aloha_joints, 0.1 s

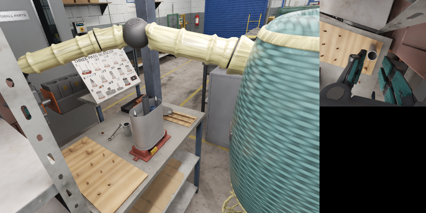R joints 105 6 59 51 -59 -78 -37, 972 17 240, 0 1 -100, 96 -27 -1, 39. Torso joints 749. Base. Camera 240 414 627, 32 -81 -49, -94 -33 -7
[1.831, 0.112, 1.037, 0.895, -1.037, -1.364, -0.645, 0.34, 0.749, 0.000, 0.000, 0.000]

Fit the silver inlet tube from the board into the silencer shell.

[1.821, 0.113, 1.029, 0.899, -1.038, -1.349, -0.643, 0.39, 0.749, 0.000, 0.000, 0.000]
